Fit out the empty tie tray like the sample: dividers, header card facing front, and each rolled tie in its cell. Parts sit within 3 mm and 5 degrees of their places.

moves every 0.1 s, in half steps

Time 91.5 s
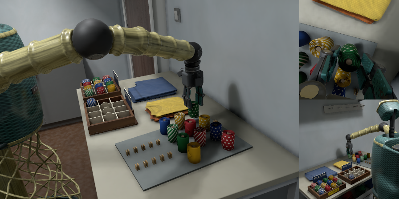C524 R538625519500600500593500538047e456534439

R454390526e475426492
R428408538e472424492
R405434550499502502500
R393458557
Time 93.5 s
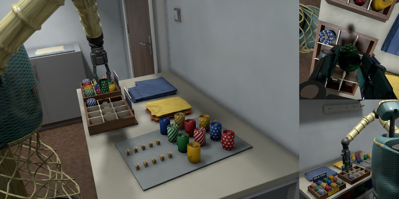C524 R426612577500600499595500530047e437490475

R469536516
R487528506
R496518502
R500508500
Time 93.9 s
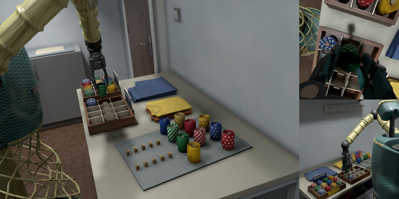C524 R423617579499600500595501530047e438493480

hold
hold
hold
R499516502
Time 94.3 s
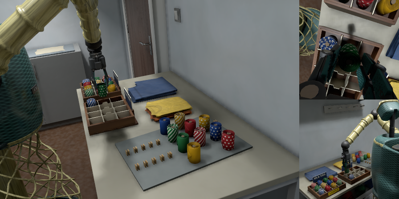C524 R423618578499600500595501530047e438493480

R499534502e500506523
R500552500498500499500e502512532
R500560500
R498560499
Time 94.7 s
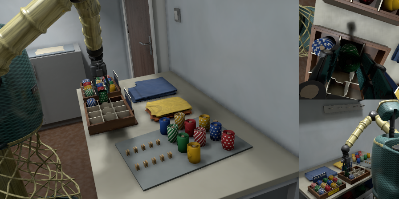C524 R423627579500600499596501530047e439496486

R498552499
R498538499
R499524502
R500512500
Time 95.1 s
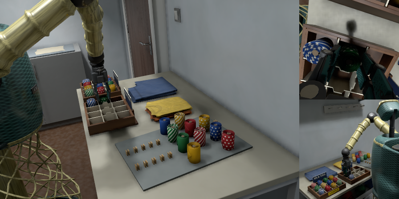C524 R423636579500600499596501530047e441500490

R500506500501500498506
hold
hold
hold
hold
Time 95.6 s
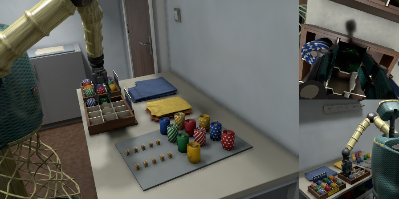C524 R423637579500600500596500530054e441500490

hold
R500482500
R504460498
R519436484500506500500
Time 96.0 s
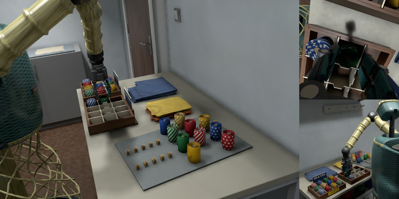C524 R424631578500600500596500529054e440499488

R541426466500514500500
R571444445500524500500e494472417
R592472429499532502500e500484416
R601490421499536502500
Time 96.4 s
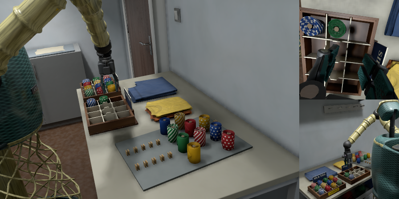C524 R440621566500600500599500510054e439493471

R602496419500536500508
R600498420500536500500
R600500420498534499500
R601502421498534499500
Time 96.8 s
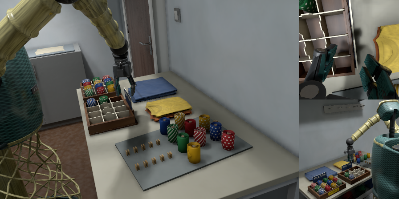C524 R461621548499600500599501484062e441495454

R603502422499536497500e498506445
R601502421499536497500e497506451
R600500420498534499500e500510453
R600500420498534499500
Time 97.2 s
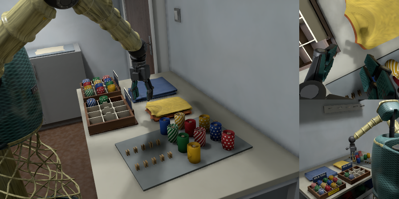C524 R480621533500600500592500462062e441497442

R601502421498536499500
R601502421498536499500
R601500421499534497500
R601502421499534497500
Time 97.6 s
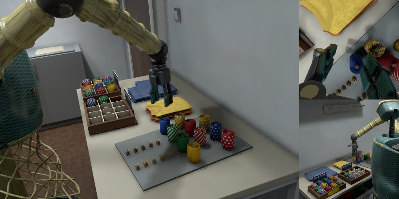C524 R502621516499600500579500439062e442503433

R599504422501536498500e509524482
R595508424500534500500
R588510432498530499500
R573514446498524499500
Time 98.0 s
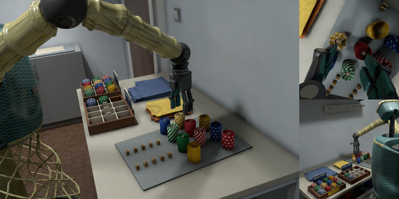C524 R525623498499600500560501420062e444509429

R554518460499518497500
R532520477499512497500
R516516489
R505512496498502499500
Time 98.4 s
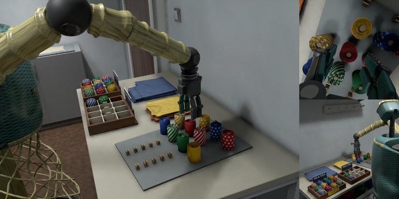C524 R531627493499600500554500416062e447514429

R500506500
R499502502
hold
hold
R499512502
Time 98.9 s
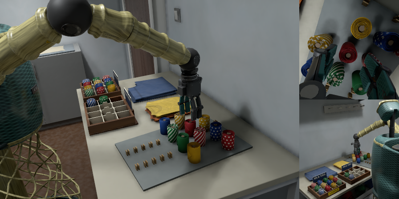C524 R531628493500600500553500415062e447514429

R496524502
R496534502
R499534502
R499528502
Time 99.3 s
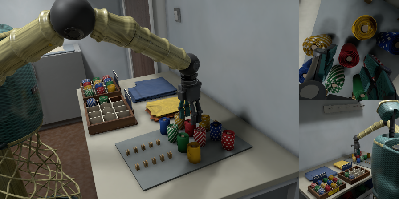C524 R531634494500600500553500415062e449518430

R500518500501500498500
R500508500
R497504501500500500483
hold
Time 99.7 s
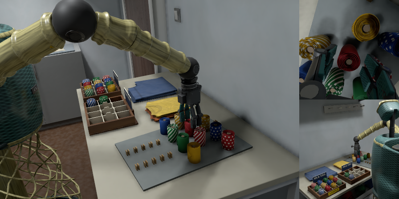C524 R531637494500600500553500415061e449519430

hold
R500498500
R500496500
R500478500
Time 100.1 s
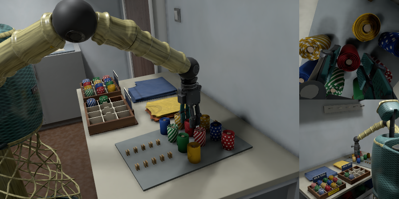C524 R531637494500600500553500416047e449519430

R499454502
R493416503500498500500e477452495
R483388509500494500500
R460382523500488500500
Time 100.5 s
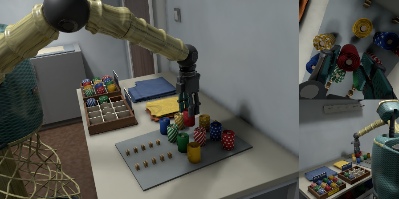C524 R530624494500600500554500416048e444510428

R433398537500480500500
R409428550499472502500
R391456560499466502500
R384484565501462503500e472460500
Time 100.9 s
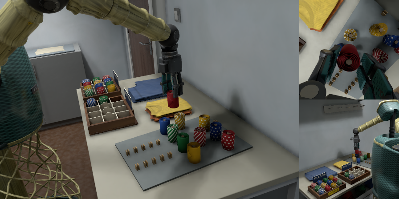C524 R511605504501600500570499429048e436497426

R381500566501462503500
R381508566501462503500
R379510565501462503500
R378510567501462503500
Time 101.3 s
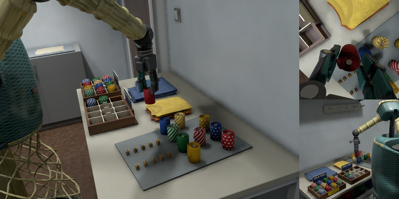C524 R486605518501600500587499451048e432491427

R378510567499462502500
R380510568502462501500e495480535
R380510568501462503500
R378510567501460503500
